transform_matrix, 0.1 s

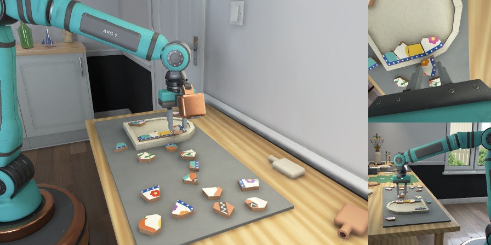R 451 -501 855, 0 0 -100, 89 -47 0, 36. Camera -158 -1074 1204, 69 62 -38, 67 -75 0
matrix: 0.465 0.885 -0.003 0.451 0.885 -0.465 -0.004 -0.501 -0.005 -0.001 -1.000 0.855; gripper: 0.036

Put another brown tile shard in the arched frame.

matrix: 0.662 0.750 0.002 0.513 0.750 -0.662 0.002 -0.470 0.003 0.000 -1.000 0.848; gripper: 0.031
